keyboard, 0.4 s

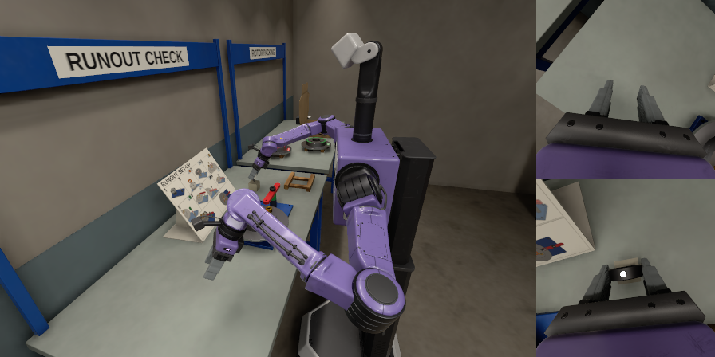R -108 609 1317, -47 87 16, 33 0 95, 53. L -176 514 530, -49 87 -7, -15 -1 99, 44. Base. Camera 1551, -2 43 90, 100 4 0

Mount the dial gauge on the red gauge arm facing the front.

R> d2 r42 s5 x10
